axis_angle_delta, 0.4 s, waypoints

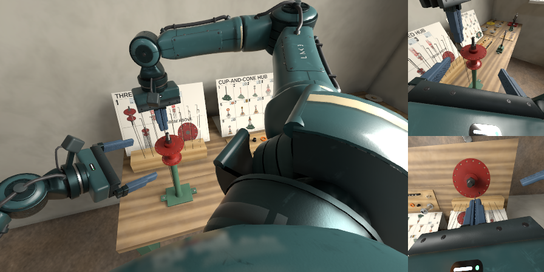R 402 -328 329, -3 1 -100, 51 86 0, 1. L 373 -209 314, -17 -92 -34, -94 25 -21, 110. Base. Head -55 43. Camera 77 -68 659, 42 -60 -68, -82 -57 0

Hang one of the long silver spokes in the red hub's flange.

right position: 0.0 0.0 -2.0; rotation: 0.27 -0.96 0.10 0.2; gripper: 0.0
left position: 0.0 0.0 0.0
base: 0.0 0.0 0.0
head: 0.1 0.0
